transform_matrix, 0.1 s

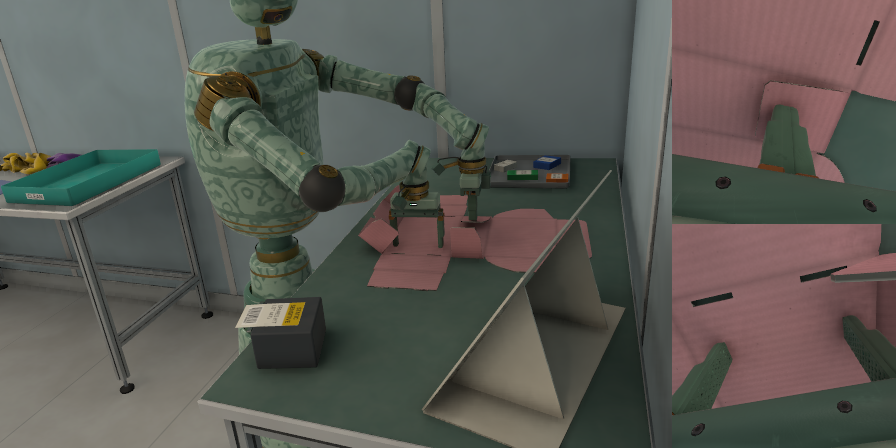R 436 -83 15, 0 0 -100, -100 -2 0, 100. L 551 59 29, 0 0 -100, -1 100 0, 0. Base. Camera 726 -1304 595, -35 86 -38, 94 33 -12
right matrix: 0.021 -1.000 0.001 0.436 -1.000 -0.021 -0.002 -0.083 0.002 -0.001 -1.000 0.015; gripper: 0.100
left matrix: -1.000 -0.011 -0.003 0.551 -0.011 1.000 0.003 0.059 0.003 0.003 -1.000 0.029; gripper: 0.000
base: 0.000 0.000 0.000

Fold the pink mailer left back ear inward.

right matrix: 0.016 -1.000 0.006 0.436 -1.000 -0.016 -0.005 -0.084 0.005 -0.006 -1.000 0.008
left matrix: -1.000 -0.010 -0.001 0.552 -0.010 1.000 0.002 0.058 0.001 0.002 -1.000 0.022
